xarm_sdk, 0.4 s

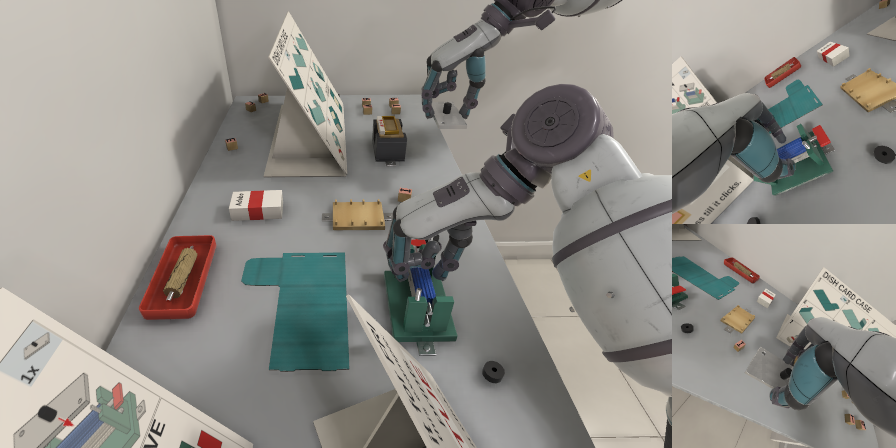R 722 -240 152, 0 0 -100, 93 36 0, 32, tips 23 22 154, 22 92 155, 9 56 78. L 682 163 74, 0 -1 -100, -91 -41 0, 19, tips 21 -30 153, 22 -86 155, 9 -54 91. Camera 652 580 482, 28 -73 -63, -93 -36 -1
right.set_servo_cartesian([721.9, -239.8, 151.9, -179.8, -0.2, 111.2])
right.set_gripper_position(228)
right.move_thumb(23.0, 21.7, 153.5)
right.move_index(21.9, 91.9, 154.6)
right.move_middle(8.7, 56.2, 78.2)
left.set_servo_cartesian([682.3, 163.2, 73.8, 179.8, -0.7, -65.5])
left.set_gripper_position(137)
left.move_thumb(21.4, -30.4, 153.4)
left.move_index(22.4, -85.9, 154.5)
left.move_middle(8.9, -54.0, 90.6)

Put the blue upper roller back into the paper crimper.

right.set_servo_cartesian([714.5, -156.4, 149.4, -179.8, -0.2, 111.3])
right.set_gripper_position(119)
right.move_thumb(24.6, 42.7, 149.5)
right.move_index(24.6, 71.8, 150.6)
right.move_middle(8.7, 56.3, 78.1)
left.set_servo_cartesian([673.3, 172.3, 140.5, 179.8, -0.7, -65.5])
left.set_gripper_position(134)
left.move_thumb(21.2, -30.7, 153.4)
left.move_index(22.2, -85.7, 154.4)
left.move_middle(8.9, -53.9, 92.6)
